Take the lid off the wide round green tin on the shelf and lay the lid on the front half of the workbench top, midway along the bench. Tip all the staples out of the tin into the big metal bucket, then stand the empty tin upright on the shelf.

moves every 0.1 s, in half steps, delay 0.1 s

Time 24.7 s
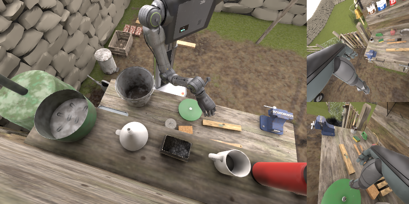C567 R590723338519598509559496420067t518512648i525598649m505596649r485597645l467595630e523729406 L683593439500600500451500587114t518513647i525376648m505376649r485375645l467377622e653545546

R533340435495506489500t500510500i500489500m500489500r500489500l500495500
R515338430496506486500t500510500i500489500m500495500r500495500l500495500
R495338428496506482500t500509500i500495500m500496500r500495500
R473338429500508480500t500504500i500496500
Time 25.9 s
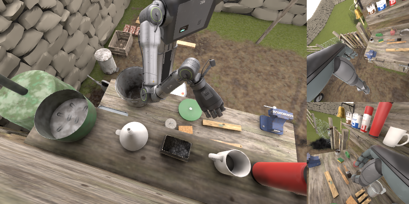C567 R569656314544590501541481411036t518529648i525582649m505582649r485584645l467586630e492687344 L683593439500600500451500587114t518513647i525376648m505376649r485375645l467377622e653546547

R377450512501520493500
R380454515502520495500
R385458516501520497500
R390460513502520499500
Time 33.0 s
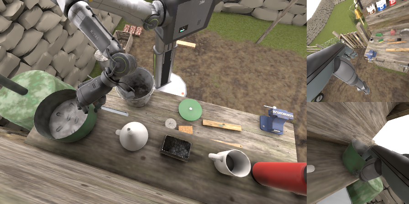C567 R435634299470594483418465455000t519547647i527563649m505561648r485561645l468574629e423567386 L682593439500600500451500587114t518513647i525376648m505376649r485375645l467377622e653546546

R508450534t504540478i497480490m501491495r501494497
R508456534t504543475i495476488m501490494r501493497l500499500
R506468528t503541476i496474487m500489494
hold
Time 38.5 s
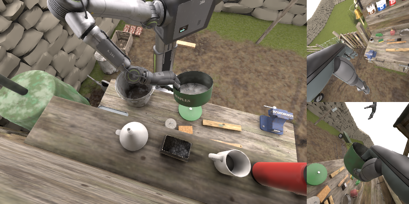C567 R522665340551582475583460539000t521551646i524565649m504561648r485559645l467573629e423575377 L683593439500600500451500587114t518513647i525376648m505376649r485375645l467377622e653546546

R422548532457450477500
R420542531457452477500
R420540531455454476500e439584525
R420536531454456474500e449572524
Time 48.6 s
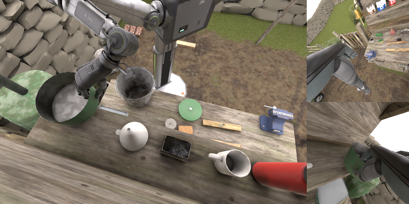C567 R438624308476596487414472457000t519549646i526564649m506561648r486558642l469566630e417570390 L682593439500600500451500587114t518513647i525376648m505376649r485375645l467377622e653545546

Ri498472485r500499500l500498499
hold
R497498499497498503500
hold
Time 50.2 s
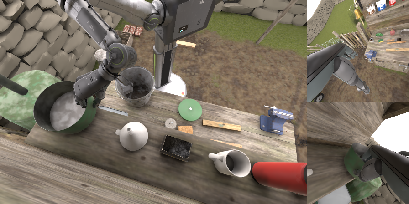C567 R436628301473595484414469459000t519549646i525564649m506561648r486559643l469566629e422566388 L682593439500600500451500587114t518513647i525376648m505376649r485375645l467377622e653545546

R501498493
R499498494497500503500
R499500494496500502500
R499500492t496537480r500499500l500495498
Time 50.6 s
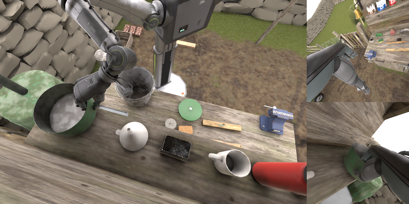C567 R436629299474595483414469459000t519549646i525564649m506561648r486559643l468566629e424564387 L683593439500600500451500587114t518513647i525376648m505376649r485375645l467377622e653545546

R499502494496500502500
R500502496
R501504497
R500506500
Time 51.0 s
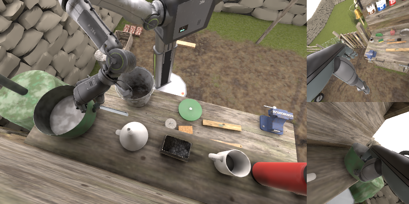C567 R436630297474595482414469460000t519549646i525564649m506561648r486558643l468565629e426564386 L682593439500600500451500587114t518513647i525376648m505376649r485375645l467377622e653545546

R501508502
R500508504
R501508506
R501508506
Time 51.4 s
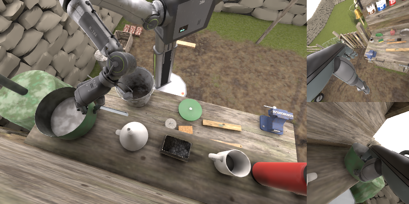C567 R436632297474595481414468460000t519549646i525564649m506561648r486558643l468565629e426564385 L683593439500600500451500587114t518513647i525376648m505376649r485375645l467377622e653545546

R501510506
R500494504
R500494504
hold
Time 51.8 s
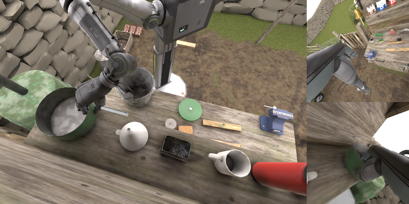C567 R436633297474595481414468460000t519549646i525565649m506561648r486558643l468565629e426564385 L683593439500600500451500587114t518513647i525376648m505376649r485375645l467377622e653545546

hold
hold
hold
Rt499534483i498473486l500496499
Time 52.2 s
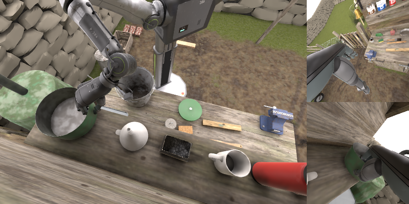C567 R436633297474595481414468460000t519549646i525565649m506561648r486558643l468564629e426564385 L683593439500600500451500587114t518513647i525376648m505376649r485375645l467377622e653545546

R501496506500500500500t497518492i499486494m500497498l500498499
Rt499500500i501500500m500500501r500501500l500500499
Rt500499500i500501500m500501500l500501500
R500496504r500501500
R500496504t499500499i500500499m500501499r500501500l499501500
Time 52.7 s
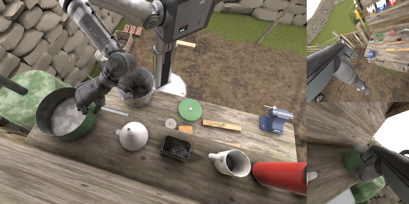C567 R436633297474595481414469460000t520547647i525567650m506562649r486559643l469565629e426564385 L683593439500600500451500587114t518513647i525376648m505376649r485375645l467377622e653545546

Rt499499500i500501500m500502500r500502500l499502500
Rt499495500i500505500m500506500r500507500l499506500
R500494504t498489501i500509500m500511501r500511500l500510501
R500482504t498486501i500511500m500513501r500511501l500511501
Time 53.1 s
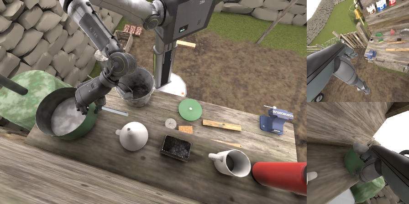C567 R436633297474595481414468460004t519545647i525569649m506565648r486562643l468568629e426564385 L683593439500600500451500587114t518513647i525376648m505376649r485375645l467377622e653545546

R500464504t499487501i500511500m499513501r499513501l500512501
R500438504t500489501i500510500m499512500r499513501l499512500
R500416504t500490500i500510500m499512500r499514501l499513500
R500400504t500489500i500510500m500511500r500515501l500512500
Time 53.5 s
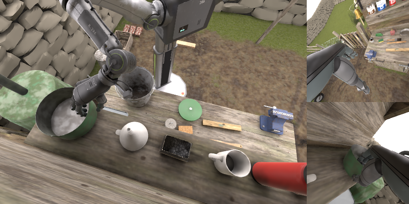C567 R436628297474595481414468460035t518529648i525582649m505581649r485578644l468584630e426563387 L683593439500600500451500587114t518513647i525376648m505376649r485375645l467377622e653545546

R502392505t500489500i500511500m500511500r500514500l500509500
R514390511499500498500t500491500i500509500m500509500r500511500l500507500
R527390517501500497500l500506500
R544396525502498495500
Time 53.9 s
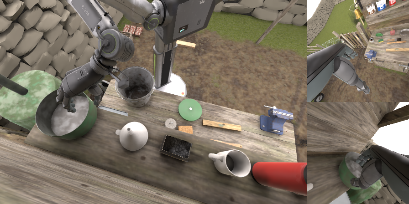C567 R437610297474595481414469460064t518515648i525597649m505596649r485597645l467598630e430555393 L682593439500600500451500587114t518513647i525376648m505376649r485375645l467377622e653545546

R553406531505498491500
R552424530
R540444526503500492500
R524468516
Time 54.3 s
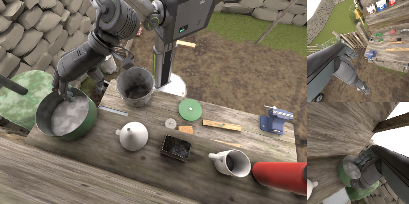C567 R445595301478596483413473458066t518514648i525598649m505598649r485598645l467601630e440546398 L683593439500600500451500587114t518513647i525376648m505376649r485375645l467377622e653545546

R510484509
hold
hold
hold
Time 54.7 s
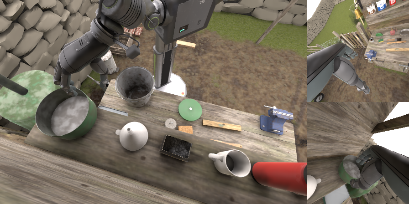C567 R448593303480597484413475458066t518514648i525598649m505598649r485598645l467601630e441545399 L683593439500600500451500587114t518513647i525376648m505376649r485375645l467377622e653545546

hold
hold
hold
R497498503
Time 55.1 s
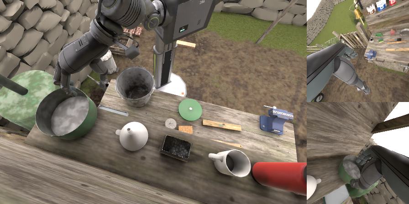C567 R448593303480597484413475458066t518514648i525598649m505598649r485598645l467601630e441545399 L683593439500600500451500587114t518513647i525376648m505376649r485375645l467377622e653545546

hold
hold
hold
hold
R500498504
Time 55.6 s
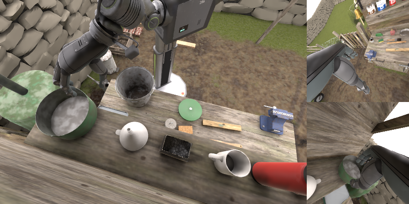C567 R447593302480597484413475458066t518514648i525598649m505598649r485598645l467601630e441545399 L683593439500600500451500587114t518513647i525376648m505376649r485375645l467377622e653545546

hold
hold
hold
hold
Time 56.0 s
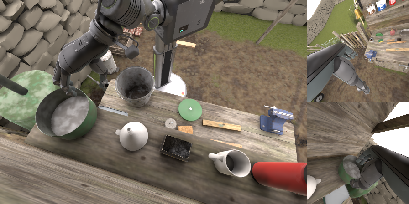C567 R447593303480597484413475458066t518514648i525598649m505598649r485598645l467601630e441545399 L683593439500600500451500587114t518513647i525376648m505376649r485375645l467377622e653545546

hold
hold
hold
hold
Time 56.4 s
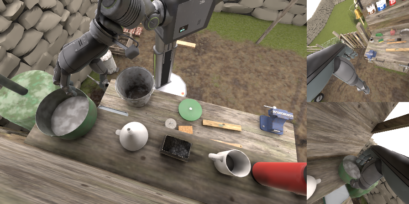C567 R447593303480597484413475458066t518514648i525598649m505598649r485598645l467601630e441545399 L683593439500600500451500587114t518513647i525376648m505376649r485375645l467377622e653545546

done
